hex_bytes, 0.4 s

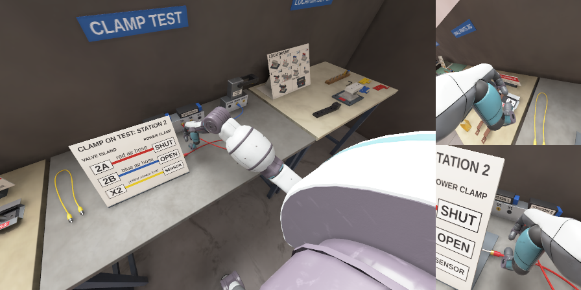R -146 605 529, -31 94 -17, -50 -1 86, 11, tips 24 36 134, 26 81 135, 9 55 93. L -658 340 225, 0 99 14, 98 2 -18, 11, tips 24 -36 133, 26 -81 135, 8 -55 93. Base. Head -32 49. Camera 678, 0 76 65, 100 0 0

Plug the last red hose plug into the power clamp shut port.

7FA7E794582181D802E7D800800800800800800800800800800800800800800800E82800800800800800800800800800800800800800800
